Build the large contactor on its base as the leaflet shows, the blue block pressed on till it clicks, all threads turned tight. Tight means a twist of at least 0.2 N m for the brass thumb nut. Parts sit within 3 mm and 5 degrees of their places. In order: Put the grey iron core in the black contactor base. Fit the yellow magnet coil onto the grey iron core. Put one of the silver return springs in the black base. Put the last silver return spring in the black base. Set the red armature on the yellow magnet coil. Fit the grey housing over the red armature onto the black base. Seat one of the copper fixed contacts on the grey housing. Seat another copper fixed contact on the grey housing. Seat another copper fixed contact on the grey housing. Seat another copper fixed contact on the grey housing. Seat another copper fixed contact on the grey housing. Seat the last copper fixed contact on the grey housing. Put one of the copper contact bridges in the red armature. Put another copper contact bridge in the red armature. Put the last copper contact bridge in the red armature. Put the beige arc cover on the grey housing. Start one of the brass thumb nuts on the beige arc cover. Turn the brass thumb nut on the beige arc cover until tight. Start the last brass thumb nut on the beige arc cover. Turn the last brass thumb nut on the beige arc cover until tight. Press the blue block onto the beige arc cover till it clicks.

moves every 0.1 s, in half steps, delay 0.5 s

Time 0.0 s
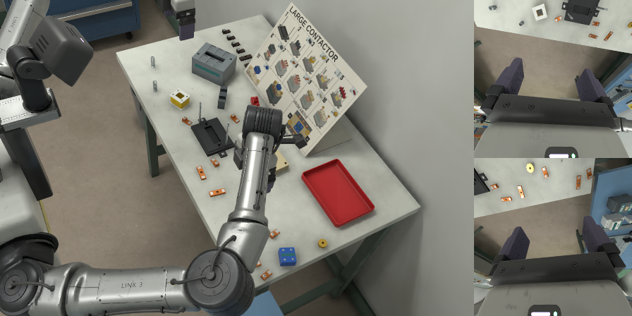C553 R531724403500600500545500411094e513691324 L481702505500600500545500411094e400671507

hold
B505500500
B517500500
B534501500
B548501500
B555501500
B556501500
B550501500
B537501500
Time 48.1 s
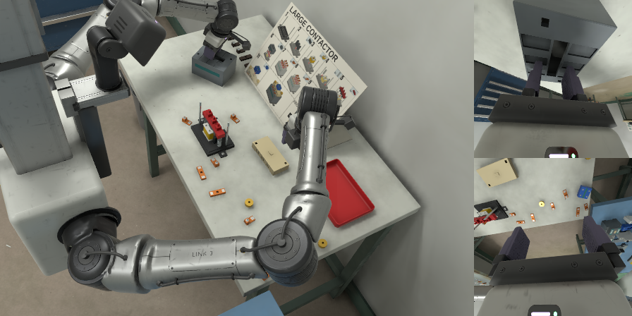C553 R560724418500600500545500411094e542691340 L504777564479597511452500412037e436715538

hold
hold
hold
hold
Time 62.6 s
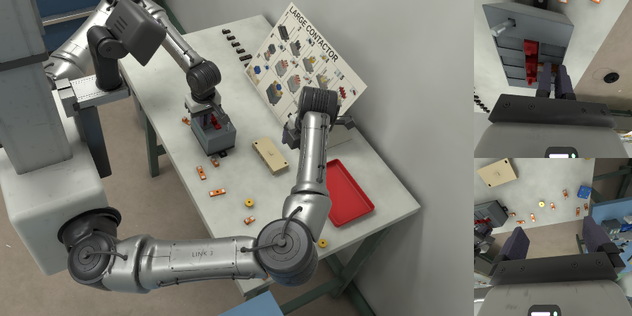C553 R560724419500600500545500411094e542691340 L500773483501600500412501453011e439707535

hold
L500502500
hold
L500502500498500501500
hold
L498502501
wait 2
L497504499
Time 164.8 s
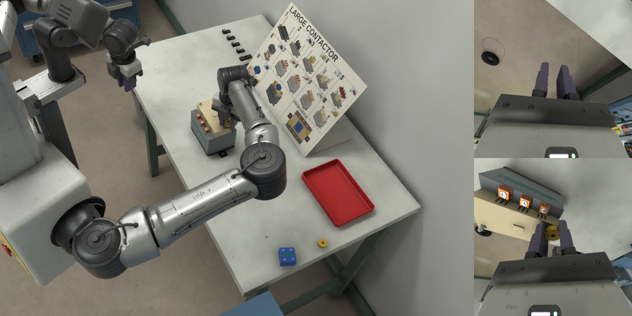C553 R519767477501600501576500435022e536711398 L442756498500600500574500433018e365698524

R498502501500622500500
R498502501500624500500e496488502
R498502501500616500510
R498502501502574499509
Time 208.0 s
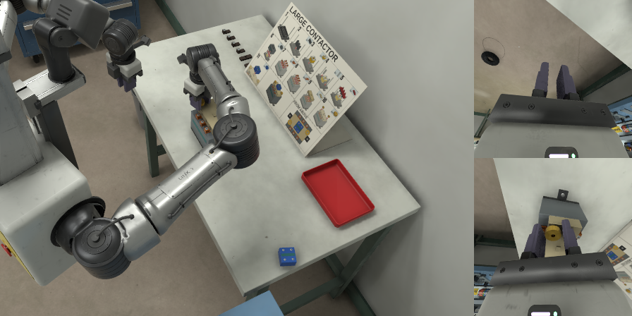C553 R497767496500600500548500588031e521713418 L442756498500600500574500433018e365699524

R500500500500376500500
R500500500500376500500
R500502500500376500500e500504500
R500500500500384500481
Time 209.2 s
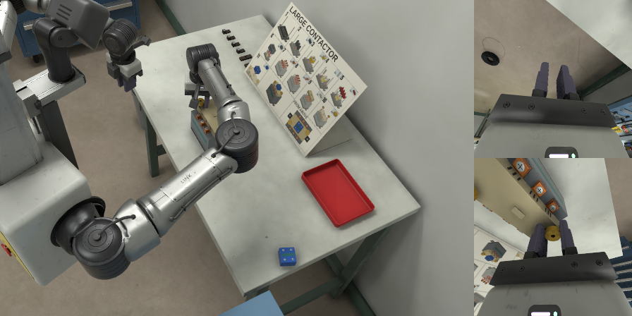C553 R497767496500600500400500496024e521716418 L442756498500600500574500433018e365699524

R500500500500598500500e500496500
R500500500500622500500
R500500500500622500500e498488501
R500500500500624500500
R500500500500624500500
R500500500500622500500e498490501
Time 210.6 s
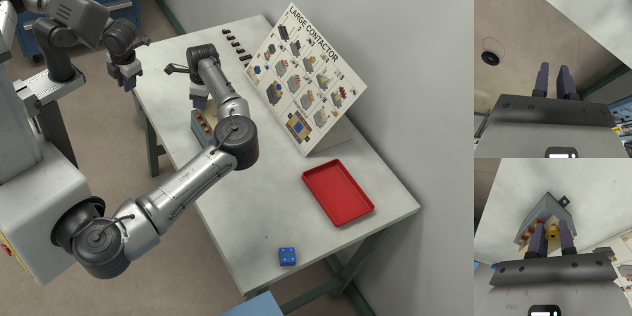C553 R497767496500600500535500594023e521713418 L442756498500600500574500433018e365698524

R500500500500624500500
R500500500500622500500e494480501
R500500500500622500500
R500500500500624500500
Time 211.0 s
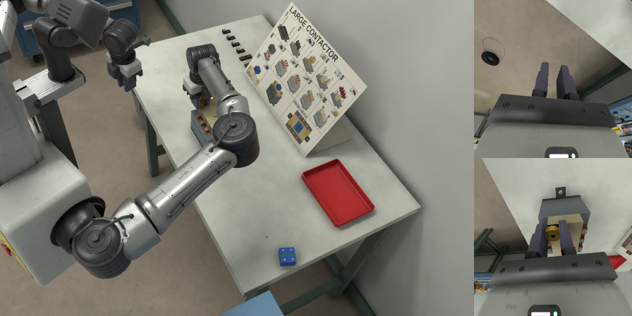C553 R497767496500600500594500534022e521711418 L442756498500600500574500433018e365698524

R500500500500624500500e494482501
R500500500500622500500
R500500500500622500500
R500500500500622500500e494484501
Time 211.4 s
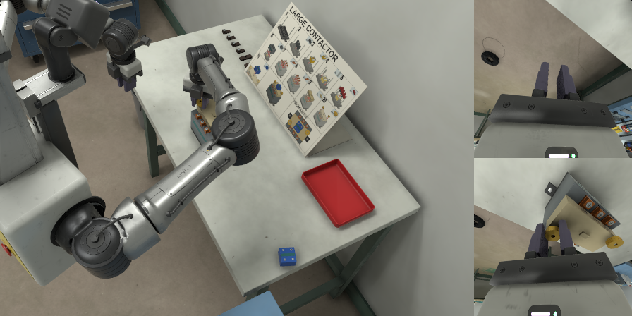C553 R497767496500600500587500450022e519707419 L442756498500600500574500433018e365699524

R500500500500624500500
R498500501500624500500e488476503
R498500501500614500510
R498500501500574500509
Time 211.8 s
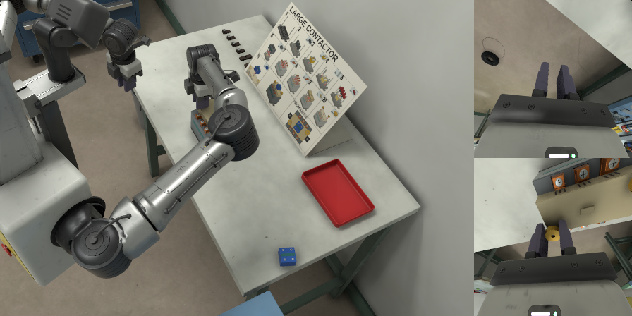C553 R497767496500600500517500402022e518705419 L442756498500600500574500433018e365699524

R500500500500530500500
hold
R500500500
hold
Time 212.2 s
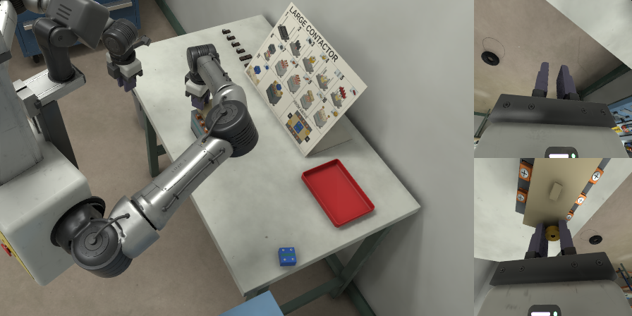C553 R497767496500600500436500423022e516700420 L442756498500600500574500433018e365698524

hold
hold
hold
hold
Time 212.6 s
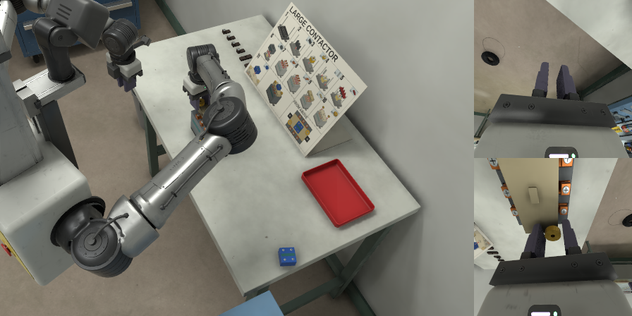C553 R497767496500600500420500440032e516700420 L442756498500600500574500433018e365698524

R500500500500450500500
R500500500500402500500e507512497
R500500500500378500500
R500498500500376500500
R500500500500376500500e509518496
R500500500500376500500
R500500500500376500500e505514498
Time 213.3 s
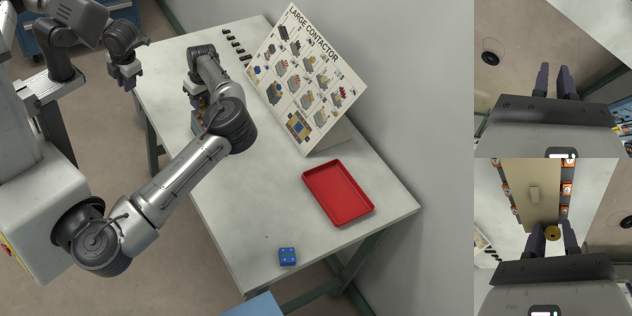C553 R497767496500600500436500423031e517702419 L442756498500600500574500433018e365698524

R500502500500374500500
R500500500500376500500e505514498
R500500500500376500500
R501500502500376500500e504512498
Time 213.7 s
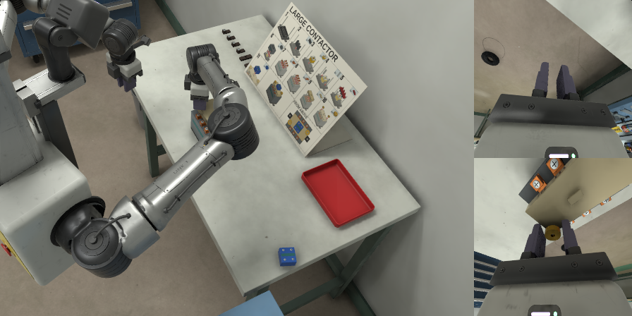C553 R497767496500600500517500401031e519705419 L442756498500600500574500433018e365698524

R500502500500374500500
R500498500500374500500
R500500500500376500500e502508499
R500502500500376500500
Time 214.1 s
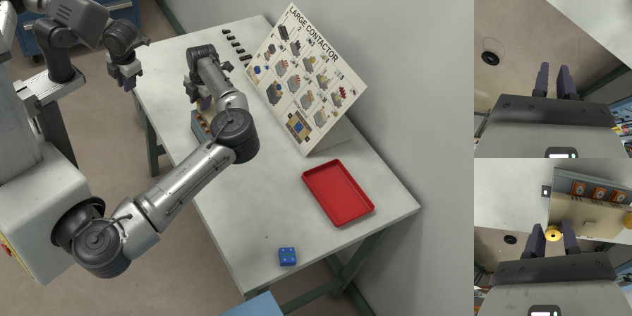C553 R497767496500600500587500451031e520708418 L442756498500600500574500433018e365698524

R500500500501376497500
R500500500500376500500e502508499
R498500501500376500500
R498500501500376500500
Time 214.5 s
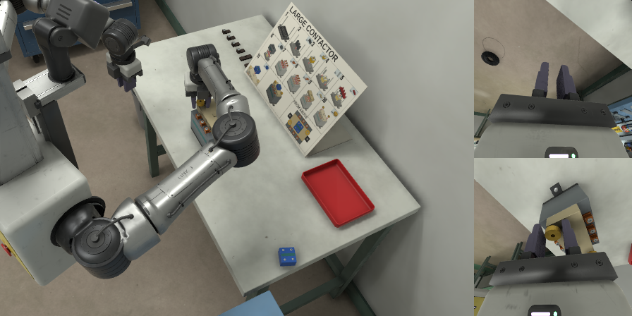C553 R497767496499600500593500536031e521711418 L442756498500600500574500433018e365699524

R500500500500376500500e502510499
R502500499500376500500
R500500500500374500500
R500500500500374500500e500504500
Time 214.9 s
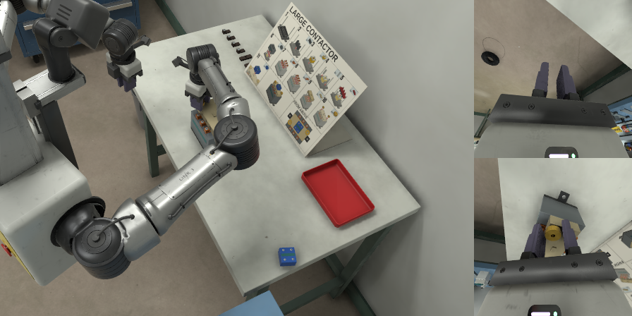C553 R497767496499600500531500595031e521713418 L442756498500600500574500433018e365698524

R500500500500376500500
R500500500502378499500
R500502500500384500481e500504500
R500500500500424500500
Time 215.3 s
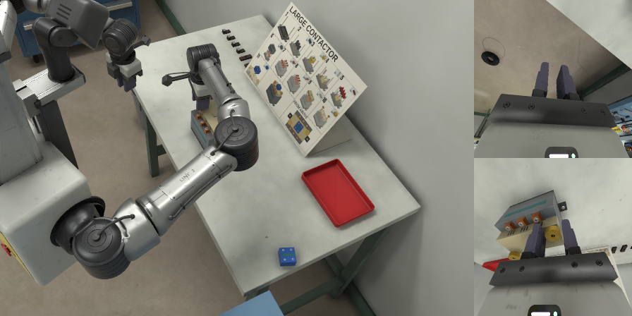C553 R497767496500600500446500584031e521716418 L442756498500600500574500433018e365698524

R500498500500470500500
hold
hold
R500500500500500500500
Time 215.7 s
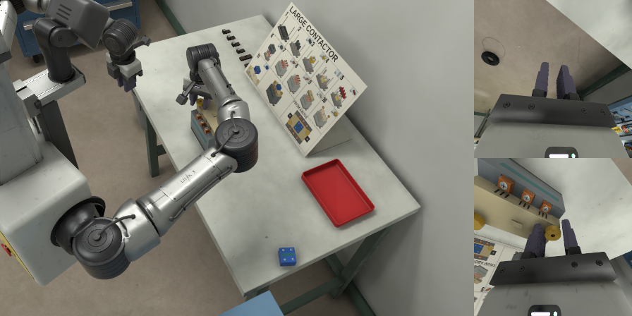C553 R497767496500600500401500512031e521717418 L442756498500600500574500433018e365699524

hold
hold
R500500500500550500500
R500500500500598500500
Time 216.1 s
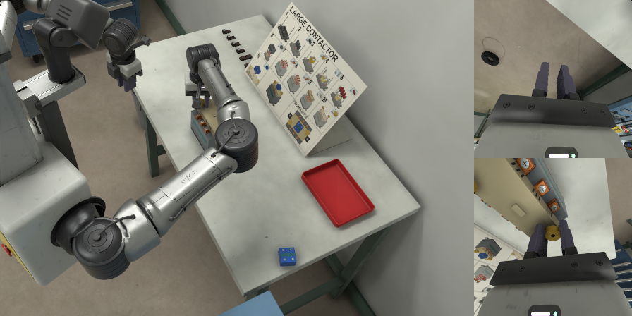C553 R497767496500600500401500489024e521716418 L442756498500600500574500433018e365699524

R500500500500622500500e500496500
R500500500500624500500
R500500500500624500500e498488501
R500500500500626500500
R500500500500626500500
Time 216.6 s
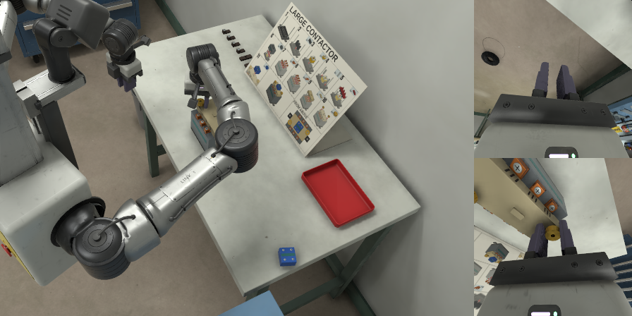C553 R497767496500600500402500522023e521717418 L442756498500600500574500433018e365699524

R500500500500624500500e499488498
R500500500500624500500
R500500500500624500500
R500500500500624500500e498492501
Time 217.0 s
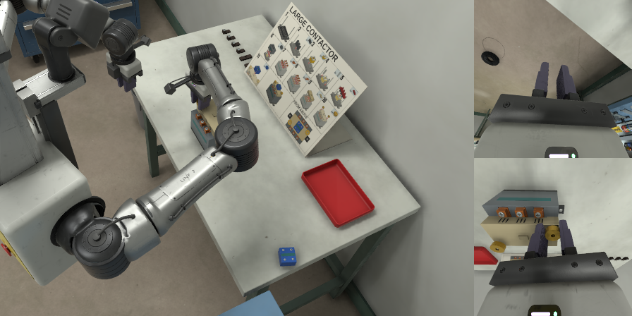C553 R497767496500600500455500589023e521715418 L442756498500600500574500433018e365699524

R500500500500626500500
R500500500500626500500e496486502
R500500500500626500500
R500500500500624500500e496486502
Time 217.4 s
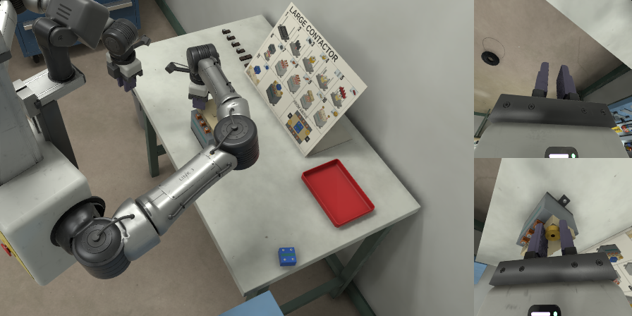C553 R497767496500600500541500591023e521713418 L442756498500600500574500433018e365698524

R500500500500624500500
R500500500500624500500e495484502
R500500500500626500500
R500500500500626500500e494480501
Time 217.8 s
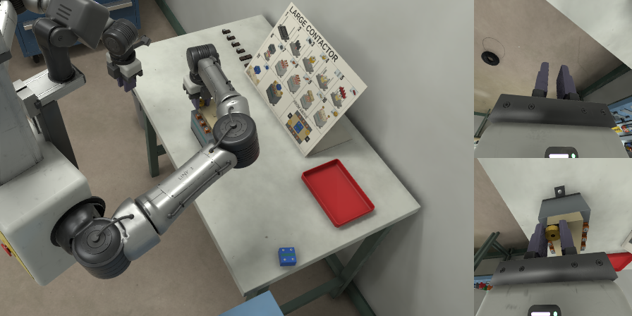C553 R497767496500600500596500526023e521711418 L442756498500600500574500433018e365699524

R500500500500626500500
R500500500500624500500
R500500500500624500500e492480501
R500500500500624500500
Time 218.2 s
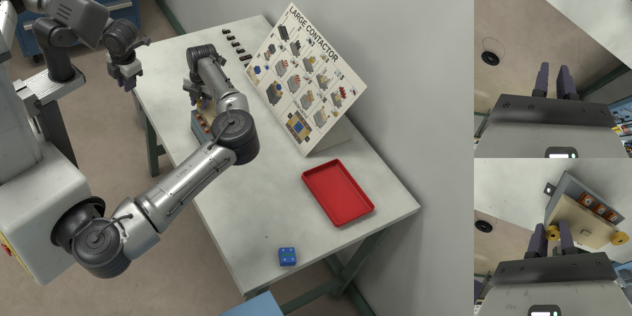C553 R497767496500600500582500442023e520708419 L442756498500600500574500433018e365699524

R500500500500624500500
R500500500500626500500e492482501
R500500500500618500510
R500500500500576500508
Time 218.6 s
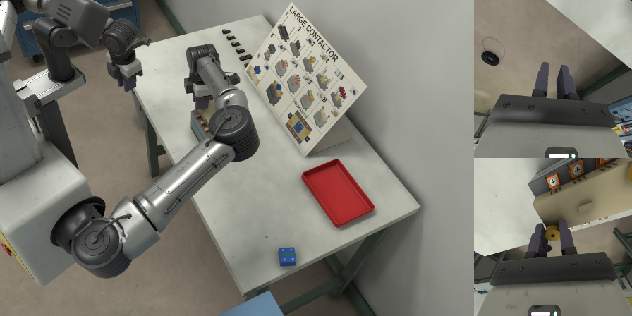C553 R497767496500600500506500400023e518705419 L442756498500600500574500433018e365699524

R500500500500530500500
hold
hold
hold
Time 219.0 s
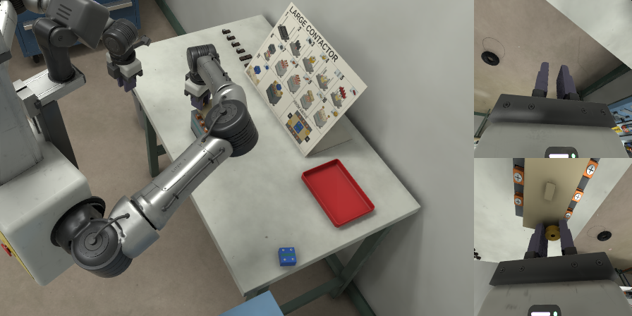C553 R497767496500600500428500431023e517701419 L442756498500600500574500433018e365698524

hold
hold
R500500500500454500500
R500500500499408498500e505510498
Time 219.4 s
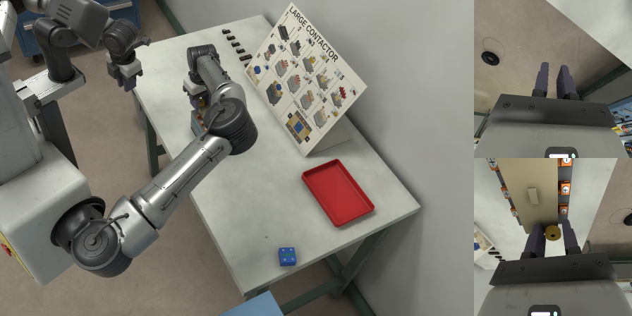C553 R497767496500600500419500441031e516701419 L442756498500600500574500433018e365699524

R500502500499384498500
R500500500500384500500e507514497
R500502500500384500500
R500498500500384500500
R500500500500382500500e507516497
R500500500500382500500
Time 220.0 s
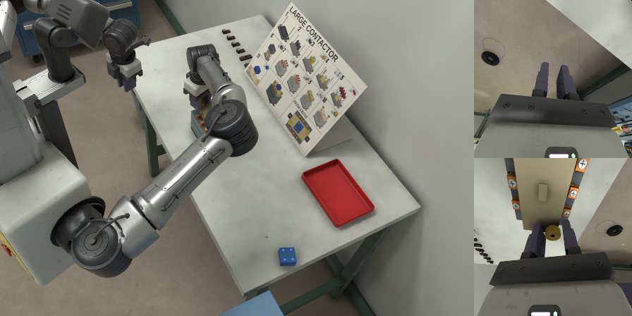C553 R497767496501600500450500413031e517703419 L442756498500600500574500433018e365698524

R500500500500384500500e504508498
R500500500500384500500
R501500502500382500500
R500502500500382500500e503512501
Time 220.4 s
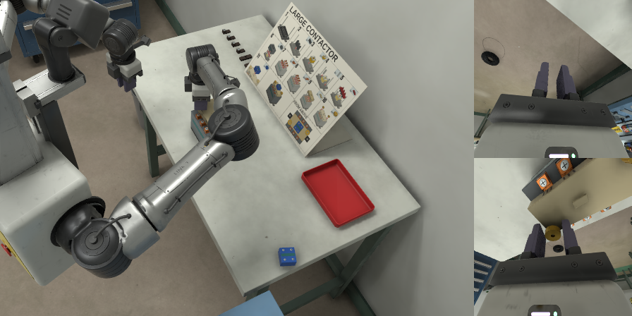C553 R497767496501600500530500405031e519706419 L442756498500600500574500433018e365699524

R500500500499382498500
R500500500499384498500
R500500500500384500500
R500500500500382500500e504512498
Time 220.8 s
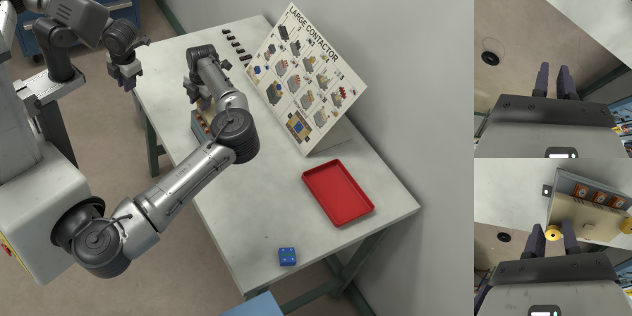C553 R497767496500600501590500457031e520709418 L442756498500600500574500433018e365698524

R500500500500384500500
R500500500500382500500e500502500
R500502500500382500500
R498500501500382500500
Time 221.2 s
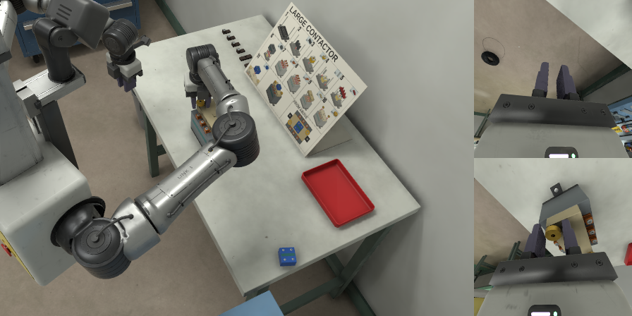C553 R497768496500600500592500538031e521712418 L442756498500600500574500433018e365699524

R500500500500384500500e501510502
R500500500500384500500
R500498500502382499500
R500500500500390500481e500504500
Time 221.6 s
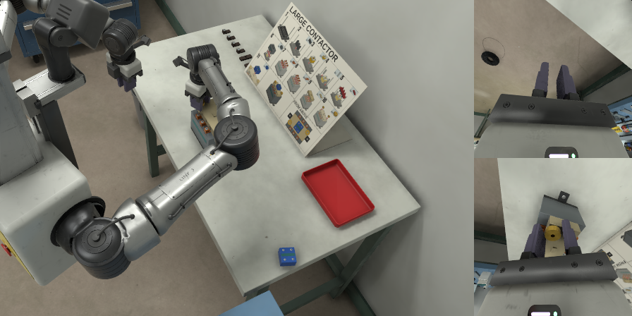C553 R497768496500600500534500594031e521713418 L442756498500600500574500433018e365699524

R500500500500430500500
R500500500500472500500
hold
hold
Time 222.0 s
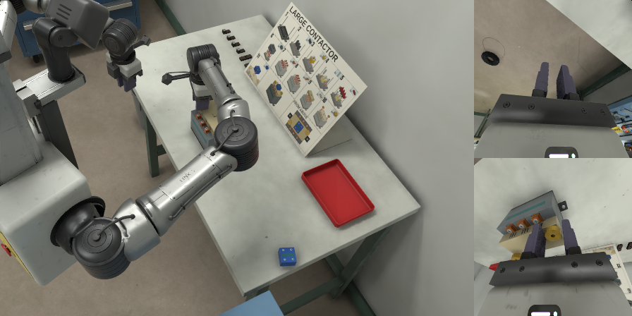C553 R497767496499600500453500588031e521716418 L442756498500600500574500433018e365698524

hold
hold
hold
R500500500500546500500
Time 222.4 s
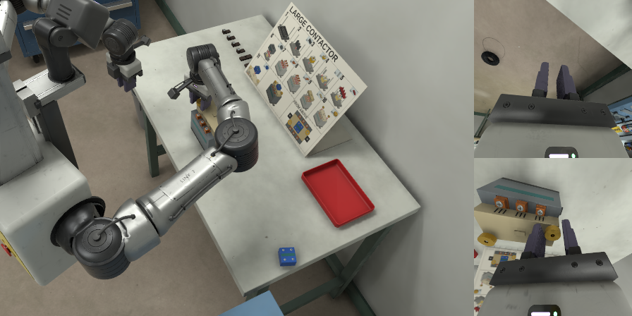C553 R497767496500600500421500561025e521716418 L442756498500600500574500433018e365699524

R500500500500592500500
R500500500500616500500e498488501
R500500500500616500500
R500500500500616500500
R500500500500616500500e498492501
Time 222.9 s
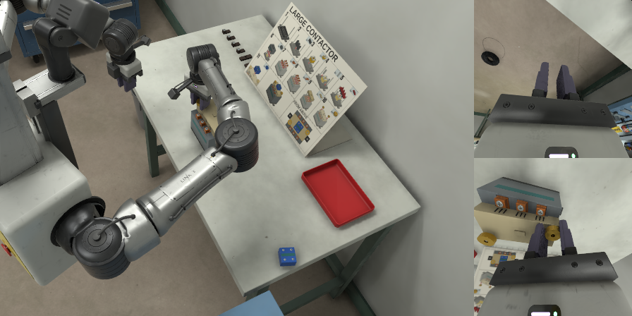C553 R497767496500600500422500563023e521716418 L442756498500600500574500433018e365699524

R500500500500618500500
R500500500500618500500
R500500500500616500500e498490501
R500500500500616500500
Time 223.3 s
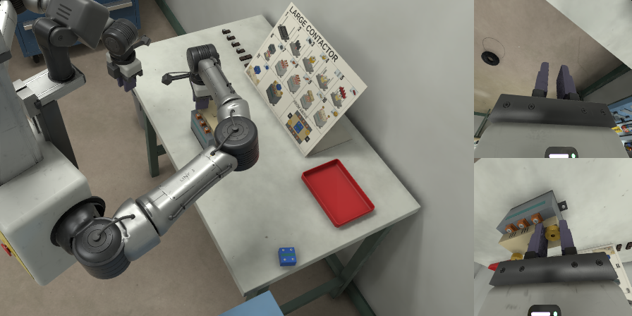C553 R497767496500600500491500600023e521714418 L442756498500600500574500433018e365698524

R500500500500616500500e496486502
R500500500500618500500
R500500500500616500500e495484502
R500500500500616500500
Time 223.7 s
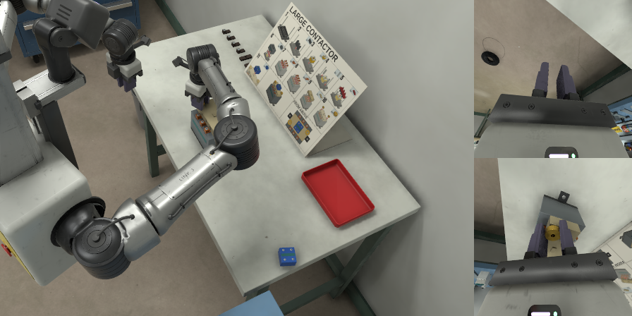C553 R497768496500600500568500573023e521713418 L442756498500600500574500433018e365699524

R500500500500618500500
R500500500500618500500e496484500
R500500500500616500500
R500500500500616500500
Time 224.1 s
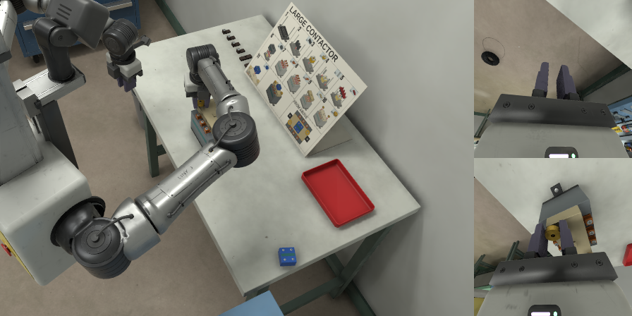C553 R497768496500600500600500500023e520710418 L442756498500600500574500433018e365699524

R500500500500618500500e495488502
R500500500500618500500
R500500500500618500500e492480501
R500500500500616500500
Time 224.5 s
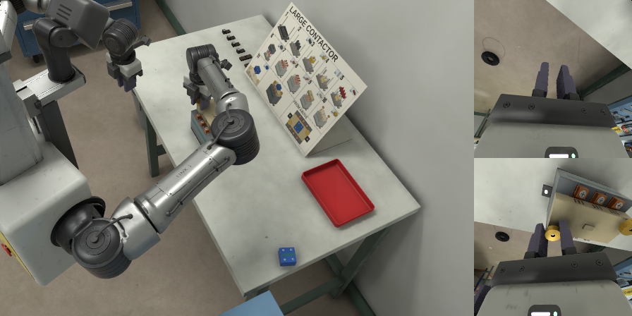C553 R497768496500600500567500426023e519707419 L442756498500600500574500433018e365698524

R500500500500616500500
R500500500500608500510e490480502
R500500500500570500507
R500500500500528500500
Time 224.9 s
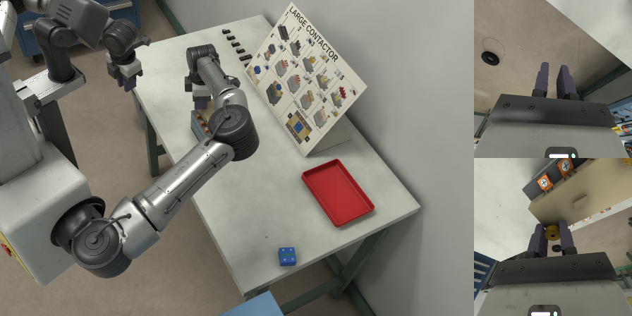C553 R497768496500600500490500400023e518704419 L442756498500600500574500433018e365699524

hold
hold
hold
hold
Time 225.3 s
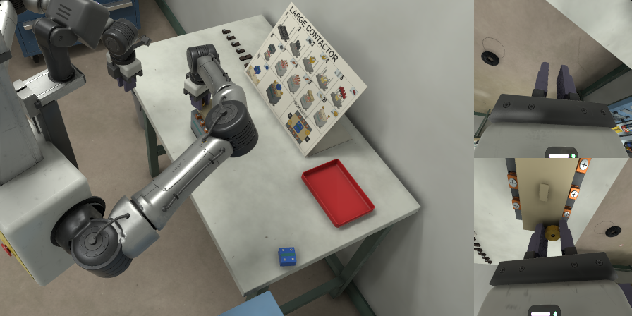C553 R497768496500600500424500436023e516701420 L442756498500600500574500433018e365699524

hold
R500500500500454500500
R500500500500408500500
R500502500500384500500e508518499
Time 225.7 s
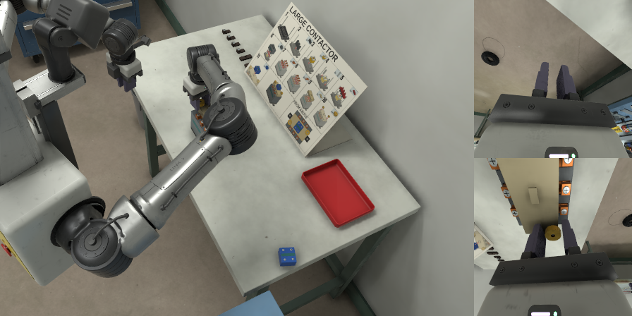C553 R497768496500600500420500440030e516701420 L442756498500600500574500433018e365699524

R500500500500382500500
R500500500500382500500
R500500500500382500500e507514497
R500500500500382500500
R500500500500382500500
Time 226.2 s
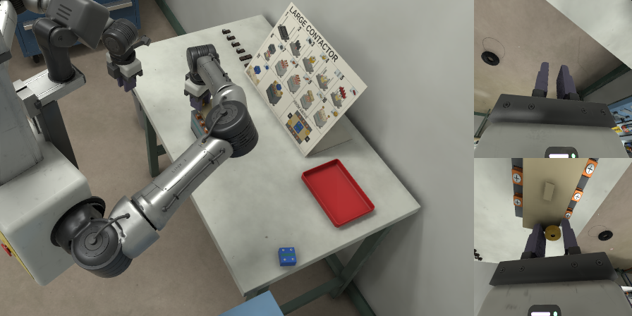C553 R497768496500600500460500408030e518703419 L442756498500600500574500433018e365699524

R500502500500382500500e505516498
R500500500500384500500
R500500500500384500500e502506499
R500500500500382500500
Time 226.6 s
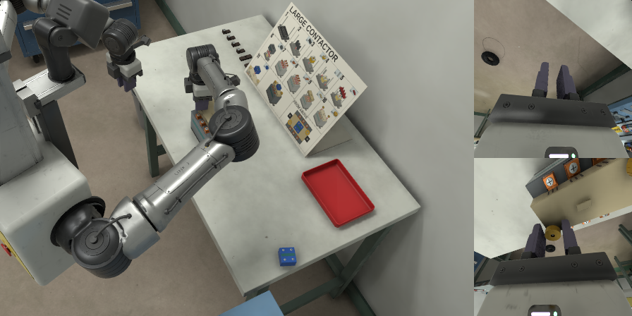C553 R497768496500600500542500409030e519706419 L442756498500600500574500433018e365698524

R500500500500382500500
R500500500500382500500e504512498
R500500500500384500500
R500500500500382500500
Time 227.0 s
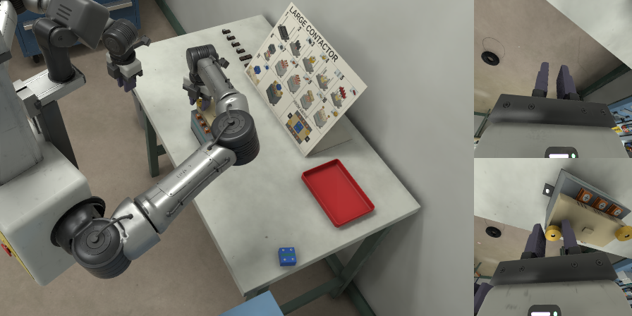C553 R497768496500600500595500470030e520710418 L442756498500600500574500433018e365699524

R500500500500382500500e502510499
R500500500500382500500
R500500500502382499500e502504499
R498502501500382500500
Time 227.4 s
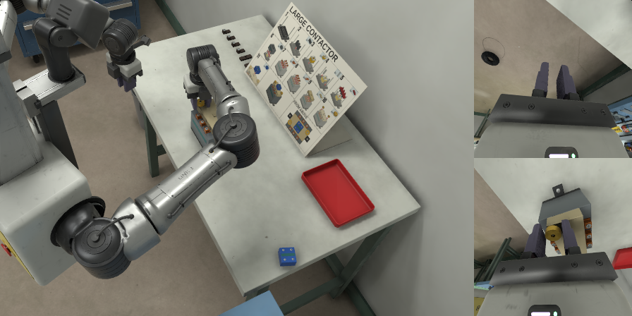C553 R497768496500600500586500551030e521712418 L442756498500600500574500433018e365698524

R500500500500384500500
R500500500500382500500e502510499
R500500500502382499500
R500500500500390500481e500504500
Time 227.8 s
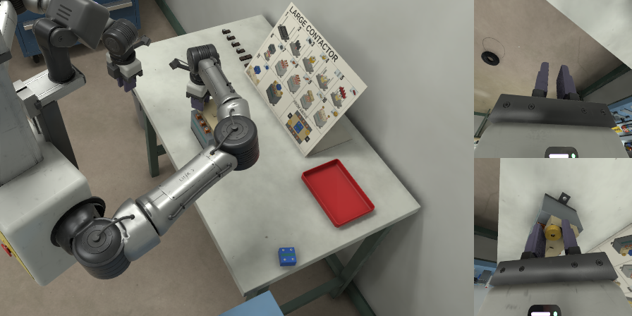C553 R497768496499600500520500598030e521714418 L442756498500600500574500433018e365699524

R500500500500430500500
R500498500500472500500
R500500500
hold
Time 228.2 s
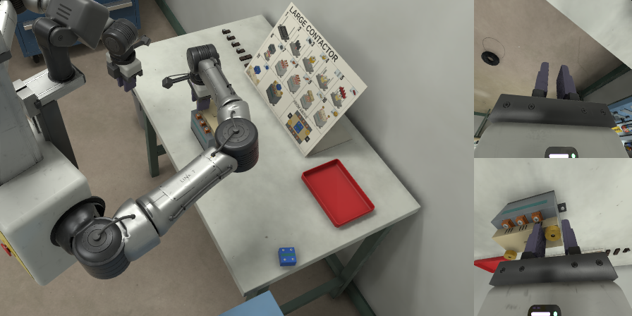C553 R497768496500600500441500580030e522716418 L442756498500600500574500433018e365698524

hold
hold
hold
R500500500500546500500
